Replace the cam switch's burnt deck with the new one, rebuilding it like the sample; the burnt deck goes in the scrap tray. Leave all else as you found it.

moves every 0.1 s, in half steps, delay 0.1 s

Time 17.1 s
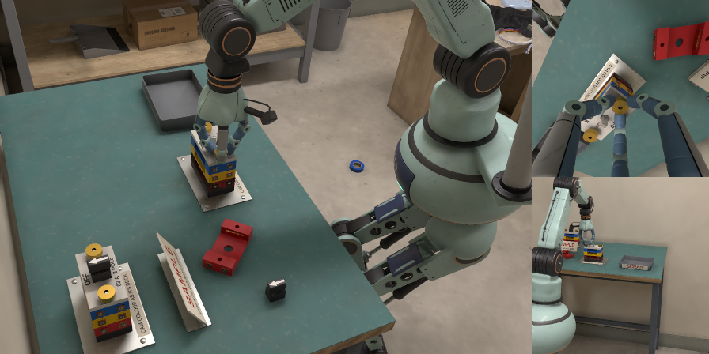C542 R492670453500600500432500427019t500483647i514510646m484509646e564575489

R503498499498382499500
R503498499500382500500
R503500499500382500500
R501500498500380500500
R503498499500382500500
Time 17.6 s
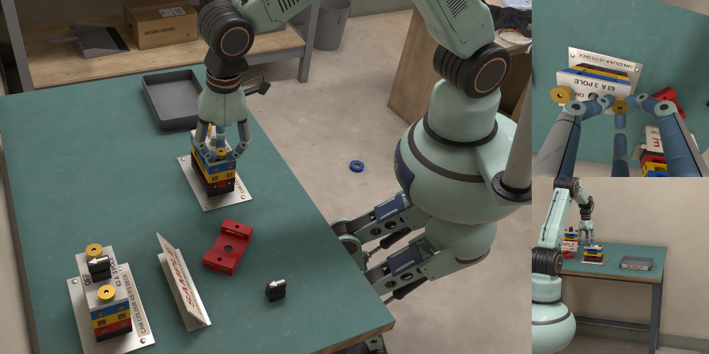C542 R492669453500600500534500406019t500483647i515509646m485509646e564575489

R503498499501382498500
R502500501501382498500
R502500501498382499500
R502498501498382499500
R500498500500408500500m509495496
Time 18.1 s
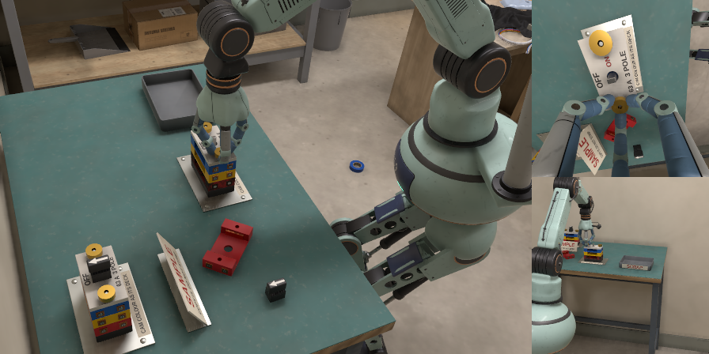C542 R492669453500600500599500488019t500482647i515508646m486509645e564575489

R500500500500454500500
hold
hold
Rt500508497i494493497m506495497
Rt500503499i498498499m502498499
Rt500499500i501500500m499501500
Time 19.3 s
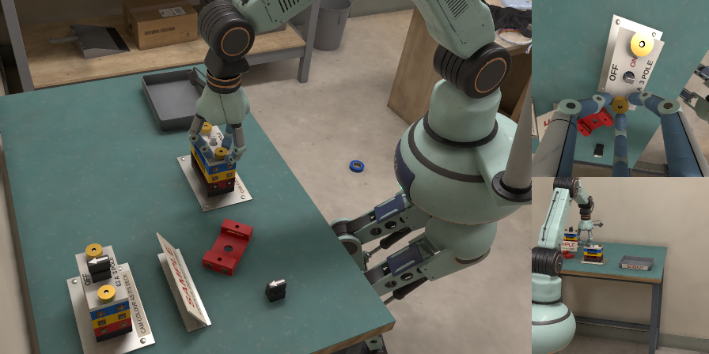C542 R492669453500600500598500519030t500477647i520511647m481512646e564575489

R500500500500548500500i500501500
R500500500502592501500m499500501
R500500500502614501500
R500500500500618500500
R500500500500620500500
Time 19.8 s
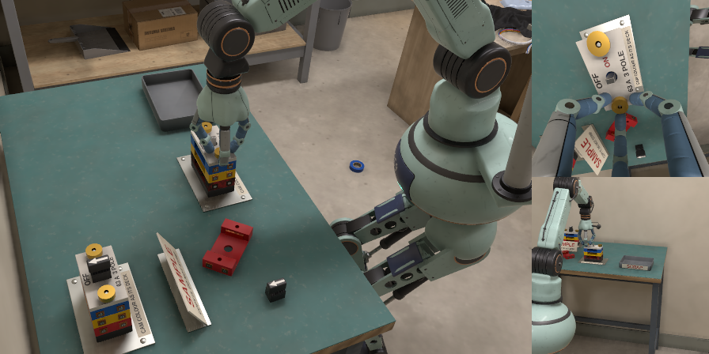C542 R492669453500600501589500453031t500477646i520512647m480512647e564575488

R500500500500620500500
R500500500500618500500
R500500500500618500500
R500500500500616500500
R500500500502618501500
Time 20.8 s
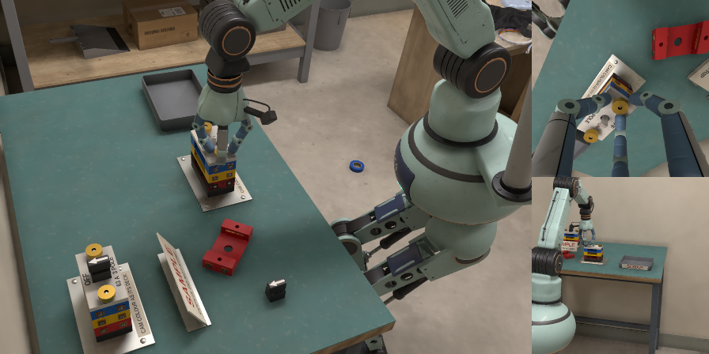C542 R492669453499600500411499455031t500477646i520512647m480512647e564574489

R500500500500620500500
R502500501500616500500
R500500500502616501500m499500500
R500500500501618503500
R500500500499618502500
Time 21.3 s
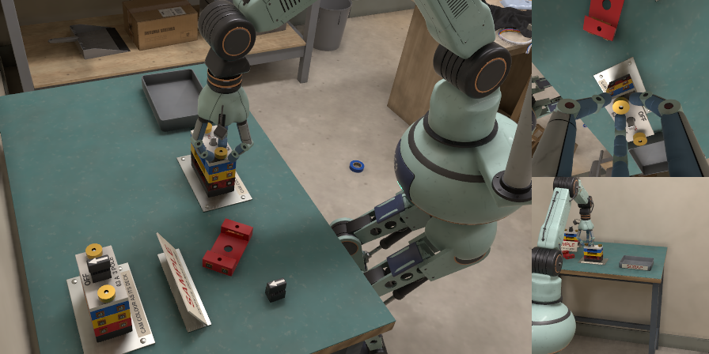C542 R492669453499600501420499560031t500477646i520512647m480512647e564574489

R500500500500618500500
R500500500500618500500
R500500500499618502500
R500498500499618502500
R500500500502618501500
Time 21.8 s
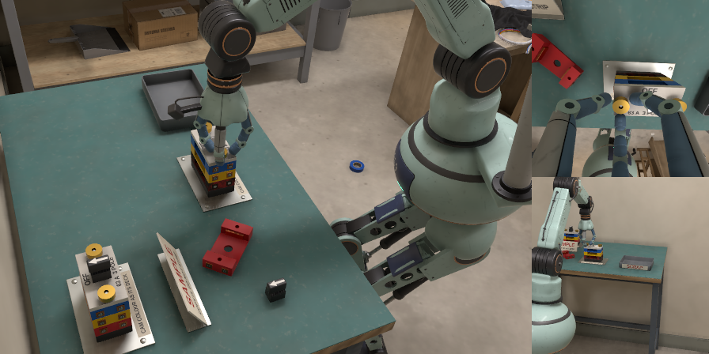C542 R492669453499600501517500599031t500477646i520512647m479512647e564574489

R500500500502610501500
R501500498500570500500
R500500500500526500500
R500500500500504500500
hold
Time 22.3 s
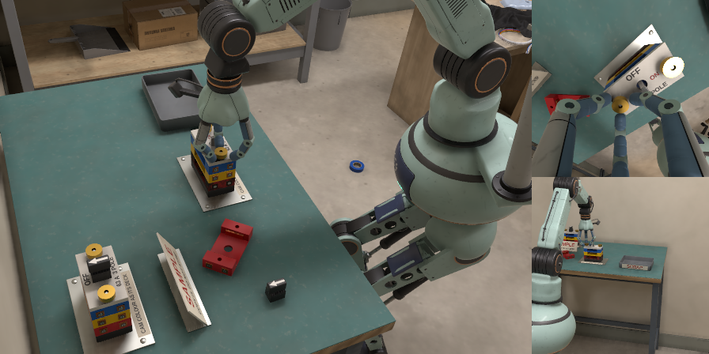C542 R492669453500600501573499569031t500477646i520512646m479512647e564575488

R500500500t500504500i496498500m505497500
hold
Rt500504500i496497500m505497500
Rt500504500i496497500m505497500
Rt500499500i500499500m505497500
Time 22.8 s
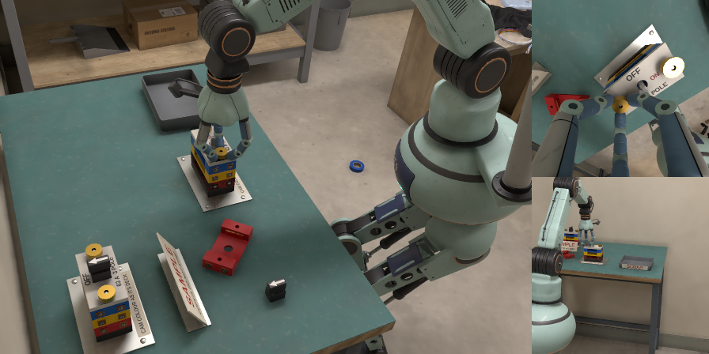C542 R492669453500600501572499569022t500481647i516510647m484509647e564575488

Rt500502499i497498498m503498498
Rt500505497i493496496m507496495
Rt500507497i491495496m508496495
R498500499500492500500
R500500500500452500500
R500498500500408500500
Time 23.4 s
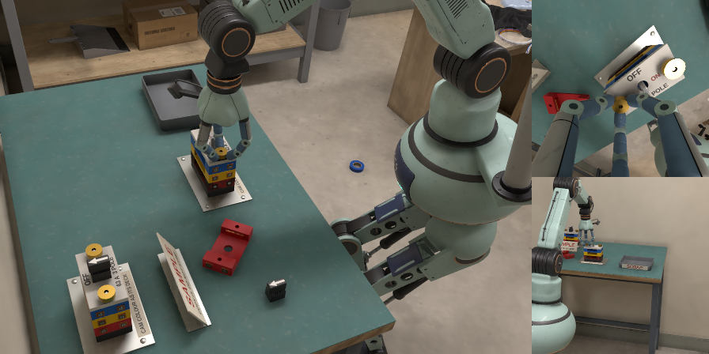C542 R492669453500600501567499574019t500482646i515510646m485508646e564575488

R500498500500386500500
R500500500498382499500i492494496m509496496
R500500500499382497500t500506498i491493495m511496495
R500498500501380498500t500507497i490492494m512495494
R499498497500380500500
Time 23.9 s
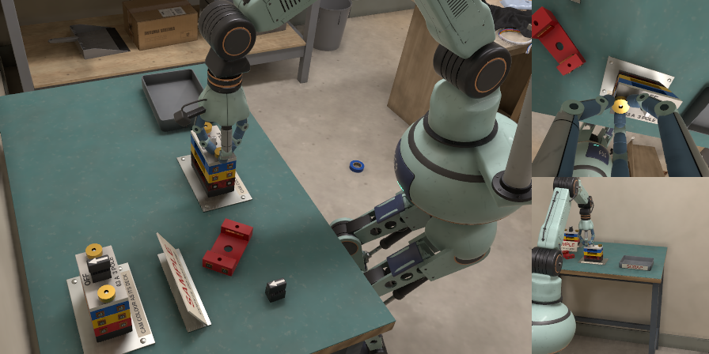C542 R492669453500600501470499595019t500482646i515510646m485508646e564574489

R501500498500382500500
R501498498498382499500
R501498498499380497500
R501498498501380498500
R501498498500382500500
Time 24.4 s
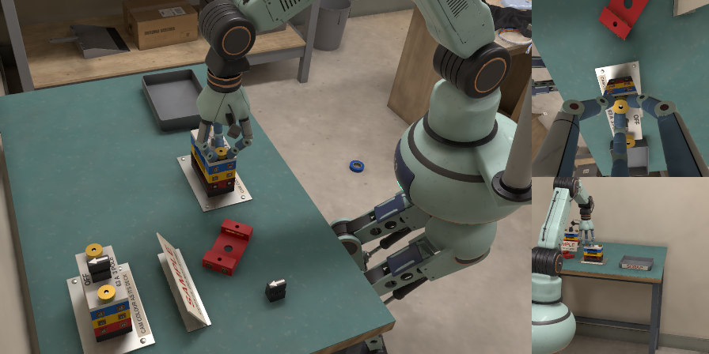C542 R492669453499600500400499505019t500483646i515510646m485508646e564574489

R502498496500382500500
R501498498501382498500i491491495m513496494
R503498499501382498500
R503498499499382497500
R503498499499382497500
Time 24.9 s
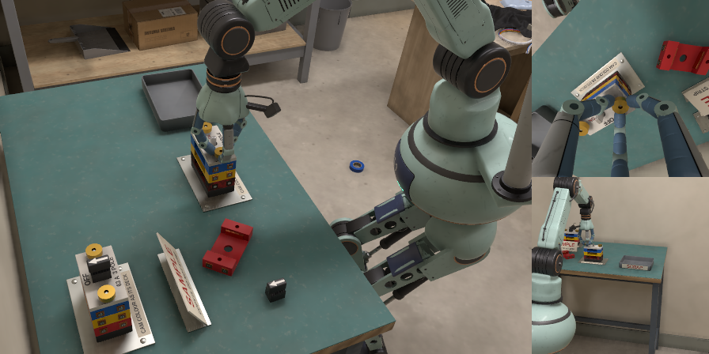C542 R492669453499600500442500419019t500482646i515509646m485508646e564574489

R503498499500384500500
R503498499500382500500
R503498499501380498500
R503498499501382498500
R504498502500382500500
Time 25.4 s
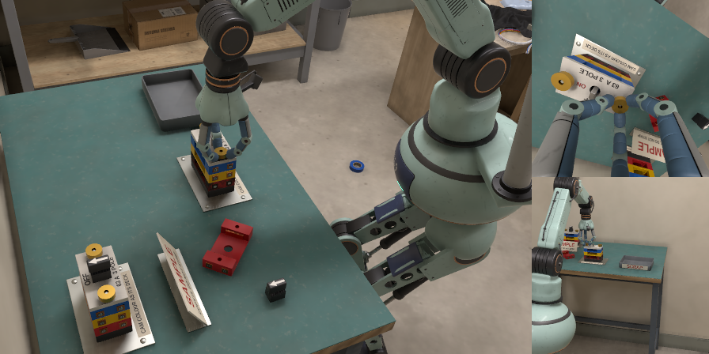C542 R492669453500600500555500416019t500482646i515508646m485507646e564575488

R504498502500382500500
R502498501501380498500
R502498501501380498500
R502498501500388500500
R501498503500432500500
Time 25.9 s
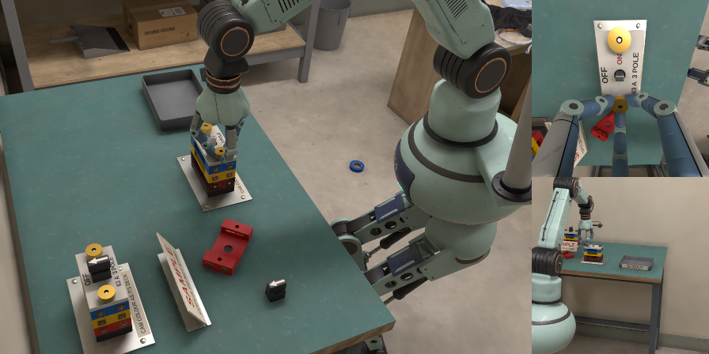C542 R492669453500600501600500499019t500482646i516508646m486507646e564575488

R499498502500474500500
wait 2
Rt500506498i492495496m509498496
Rt500502499i497498499m503499499
Rt500499500i501500500m499500500
Rt500497500i503501500m497501500
R500500500t500496500i504502500m497502500
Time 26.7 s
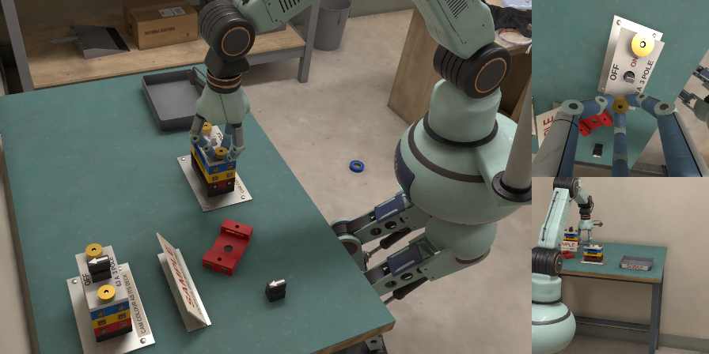C542 R492669453500600501598500520021t500481646i516509647m484508647e564575488

hold
Rt500499500m497502500
Rm498502500
R500500500500508500500t500499500
R500500500500550500500i500501500m499501500
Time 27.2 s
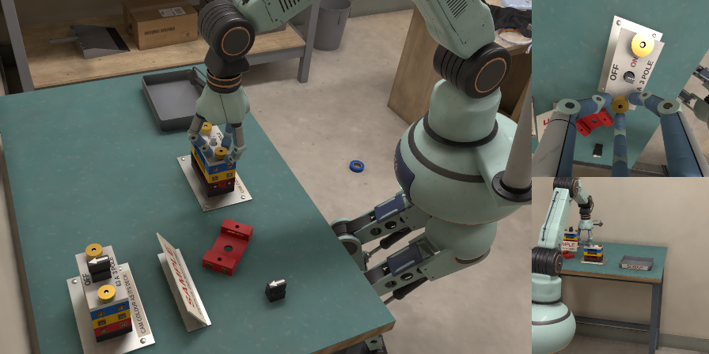C542 R492669453500600501598500520029t500477646i520511647m481511647e564575488

R500500500500594500500
R500500500500614500500
R500500500500616500500
R502500501500618500500
R502500501500618500500
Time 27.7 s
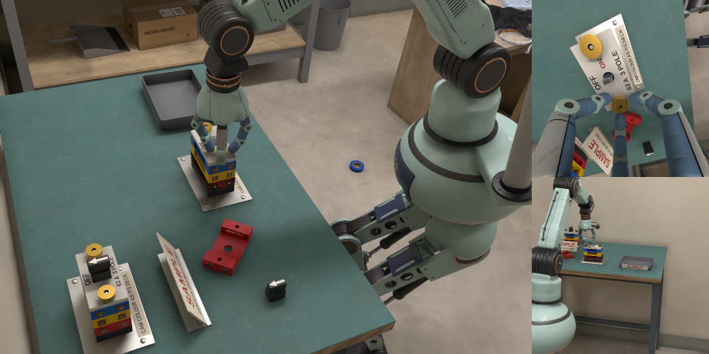C542 R492669453500600500583500444031t500476646i520512647m480512647e564575489

R500500500502620501500
R498500499502618501500
R500500500499618502500
R500500500499618502500
R500500500500618500500
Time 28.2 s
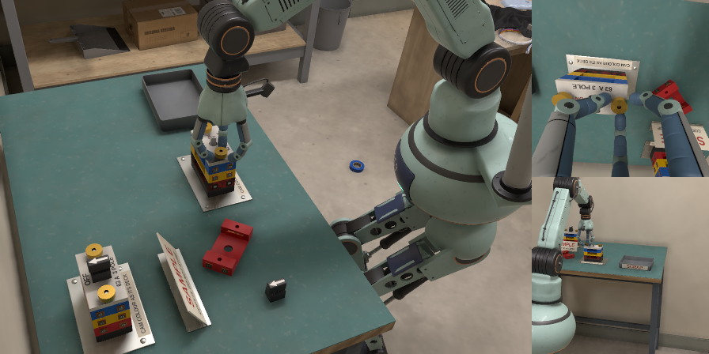C542 R492669453500600500478500402031t500476646i520512647m480512647e564574489

R500500500500620500500
R500500500500618500500
R500500500500618500500
R500500500500618500500
R500500500501620503500
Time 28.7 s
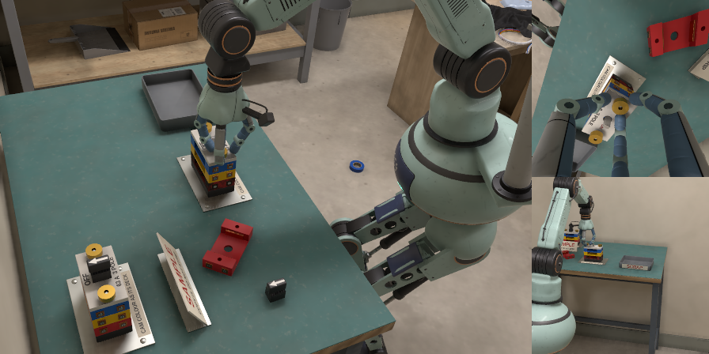C542 R492669453500600500406500465031t500476646i520512647m480512647e564574489

R500500500501616503500
R500500500500618500500
R500500500500618500500
R500500500500618500500
R500500500499618502500
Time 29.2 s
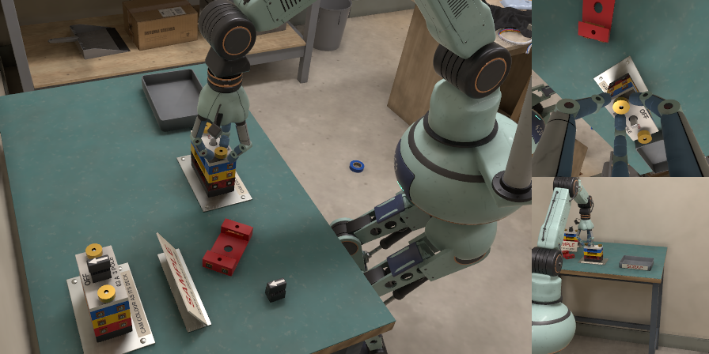C542 R492669453499600501427499568031t500476646i520512647m480512647e564574489

R500500500499618502500
R500500500502618501500
R500500500502618501500
R500500500500618500500
R500500500499612502500
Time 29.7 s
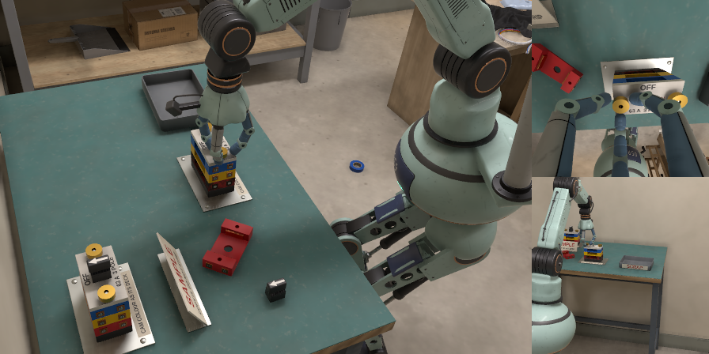C542 R492669453500600501526499596031t500476646i520512647m480512647e564575488

R500500500500568500500
R500500500500524500500
hold
R500500500
R500500500500500500500t500504501i495497500m505497500
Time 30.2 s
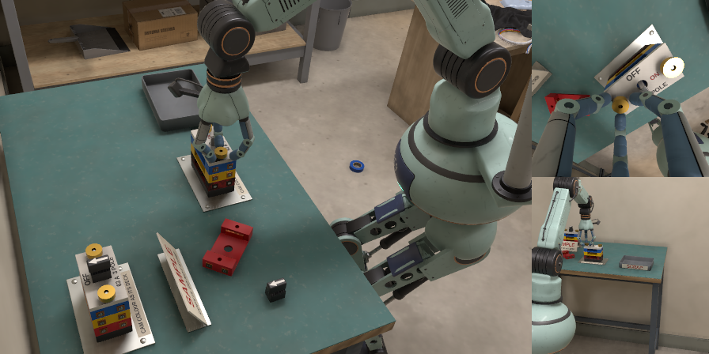C542 R492669453500600501572499569031t500476646i520512647m480512647e564575489

hold
Rt500505500i495497500m505497500
Rt500506500i499499500m505497500
Rt500501499m505497499
Rt500503498i495497498m503498498
R500500500t500506497i490494496m507496496
